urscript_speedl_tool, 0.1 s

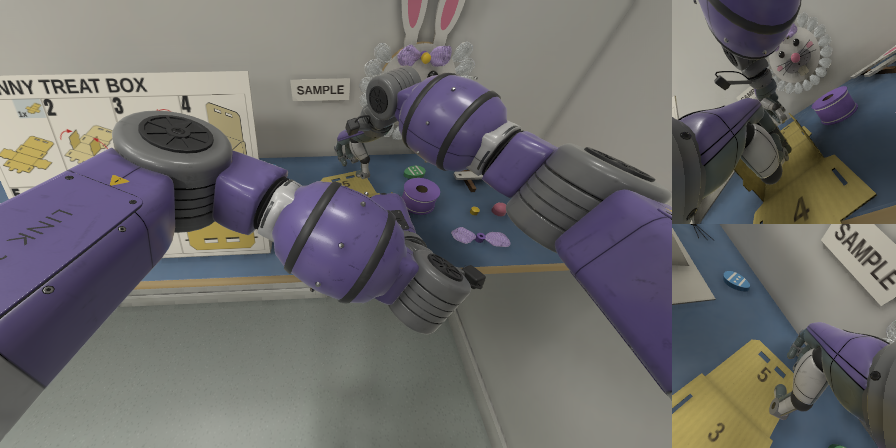R 39 374 496, 5 99 -10, -52 12 85, 29, tips 16 16 107, 16 78 108, 6 43 74, -10 40 66. L 86 366 322, -8 84 54, 12 54 -83, 0, tips 21 -44 81, 17 -48 125, 6 -44 74, -10 -40 66. Base. Head 1 49. Camera 397, 0 75 66, 100 0 0

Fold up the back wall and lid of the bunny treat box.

speedl(in_tool([-0.003, 0.006, -0.004, 0.00, 0.02, 0.09]), a=5) # right
rq_move(177) # right
set_thumb([0.000, 0.000, 0.000]) # right
set_index([0.000, 0.000, 0.000]) # right
set_middle([0.000, 0.000, 0.000]) # right
set_ring([0.000, 0.000, 0.000]) # right
speedl(in_tool([0.000, 0.000, 0.000, 0.00, 0.00, 0.00]), a=5) # left
rq_move(255) # left
set_thumb([0.000, 0.000, 0.000]) # left
set_index([0.000, 0.000, 0.000]) # left
set_middle([0.000, 0.000, 0.000]) # left
set_ring([0.000, 0.000, 0.000]) # left
set_base([0.000, 0.000, 0.00])
set_head([0.00, 0.00])
